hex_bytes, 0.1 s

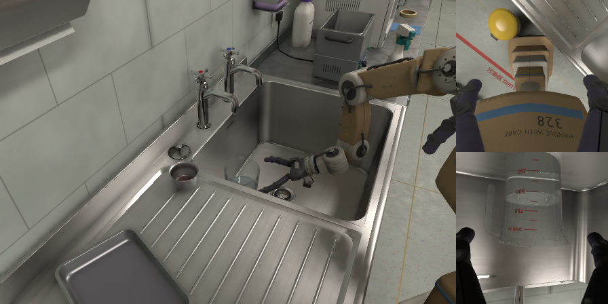R 113 812 883, -88 43 19, -21 0 -98, 126, tips 0 -81 142, 0 79 143. L 315 323 343, 0 100 0, -31 0 95, 126, tips 0 75 146, 0 -74 147. Camera 1560, 0 63 78, 100 1 0

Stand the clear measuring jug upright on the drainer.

800800800800800800000800800800800800800800800800800800800000800800800800800800
